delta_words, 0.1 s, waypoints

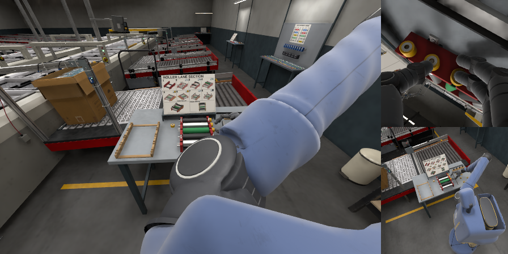R 188 591 791, -75 59 29, 2 46 -89, 37, tips 0 -31 177, 15 29 178, -15 29 177. Base. Head -74 37. Camera 654, 0 60 80, 100 1 0

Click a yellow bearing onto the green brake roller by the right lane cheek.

R left 11 cw 1 open 1t500500500i500499499m500500501 B500500500 E504501
